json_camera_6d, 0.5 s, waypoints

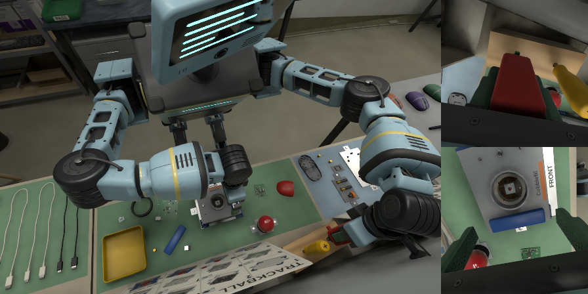R 27 149 659, -3 53 85, -27 -82 50, 107. L 322 222 535, -4 52 85, -91 32 -24, 42. Base. Camera 727, 3 -52 -85
{"right": {"position": [0.027, 0.149, 0.659], "rotation": [-0.963, 0.216, -0.164, -0.270, -0.822, 0.502], "gripper": 0.107}, "left": {"position": [0.322, 0.222, 0.535], "rotation": [0.403, 0.788, -0.466, -0.914, 0.324, -0.243], "gripper": 0.042}, "base": [0.000, 0.000, 0.000]}

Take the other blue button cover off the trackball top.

{"right": {"position": [0.029, 0.171, 0.698], "rotation": [-0.960, 0.223, -0.168, -0.278, -0.820, 0.501], "gripper": 0.107}, "left": {"position": [0.321, 0.221, 0.534], "rotation": [0.403, 0.787, -0.466, -0.914, 0.325, -0.242], "gripper": 0.029}, "base": [0.000, 0.000, 0.000]}
